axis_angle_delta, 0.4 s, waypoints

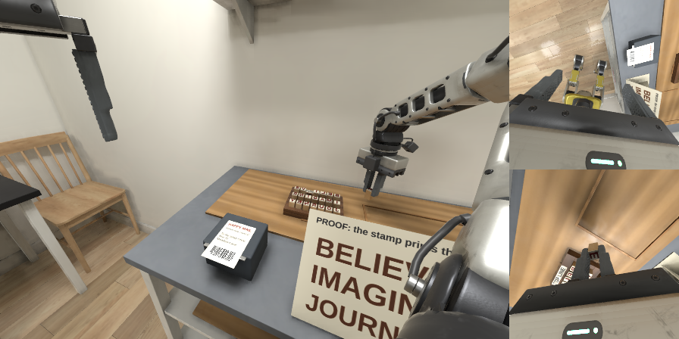R 263 -629 100, -1 0 -100, -96 27 1, 17. L 341 5 356, 0 0 -100, 0 -100 0, 110. Base. Camera 112 -57 396, 71 -56 -43, -62 -78 0

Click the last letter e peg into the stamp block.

right position: 9.7 5.0 -0.4; rotation: 0.00 -0.01 -1.00 27.6; gripper: 0.9
left rotation: -0.53 0.85 0.02 0.1
base: 0.0 0.0 0.0
